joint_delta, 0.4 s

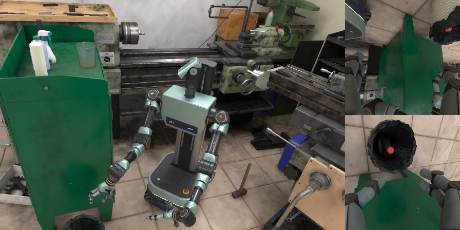R joints 49 -11 51 -31 -83 44, 717 -219 555, 32 -36 -87, 71 -52 48, 59, tips 0 -39 145, 12 38 146, -12 37 147. L joints 45 4 39 -125 102 -19, 576 99 516, -23 -79 -58, 95 -31 4, 126, tips 0 75 145, 12 -74 146, -12 -74 146. Torso joints 371. Camera 1430 471 1776, -78 -32 -54, -44 89 10

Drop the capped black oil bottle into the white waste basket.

R507499485500506505501t500501500i500500500m500500500 Lt500500500i500500500m500500500
